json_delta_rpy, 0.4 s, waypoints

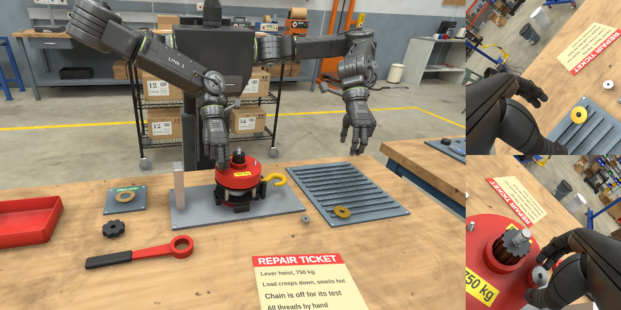R 463 -51 140, 0 0 -100, 100 0 0, 33, tips 12 16 104, 20 63 105, 5 61 105, -8 34 56, -18 33 50. L 522 287 194, 0 0 -100, -98 17 0, 60, tips 12 -3 105, 20 -76 106, 5 -75 106, -8 -34 56, -18 -33 50. Base. Camera 1068 -187 508, -84 24 -49, 25 97 4

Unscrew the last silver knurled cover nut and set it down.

{"right": {"position": {"x": 0.2, "y": 1.0, "z": -0.1}, "rotation": {"roll": -0.1, "pitch": 0.0, "yaw": 0.0}, "grip": 0.37, "thumb": {"thumb_x": 0.0, "thumb_y": 3.0, "thumb_z": 0.0}, "index": {"index_x": 0.0, "index_y": -3.5, "index_z": 0.1}, "middle": {"middle_x": 0.0, "middle_y": -2.1, "middle_z": 0.4}, "ring": {"ring_x": 0.0, "ring_y": 0.1, "ring_z": -0.4}, "little": {"little_x": 0.4, "little_y": 0.3, "little_z": -0.9}}, "left": {"position": {"x": 0.2, "y": 1.2, "z": -0.5}, "rotation": {"roll": -0.1, "pitch": 0.0, "yaw": 0.0}, "thumb": {"thumb_x": -0.1, "thumb_y": -0.2, "thumb_z": 0.0}, "index": {"index_x": 0.0, "index_y": -0.1, "index_z": 0.0}, "middle": {"middle_x": 0.0, "middle_y": -0.1, "middle_z": 0.0}, "ring": {"ring_x": 0.0, "ring_y": 0.0, "ring_z": -0.5}, "little": {"little_x": 0.2, "little_y": 0.0, "little_z": 0.0}}, "base": {"forward": 0.2, "left": -0.1, "turn_left": 0.0}}
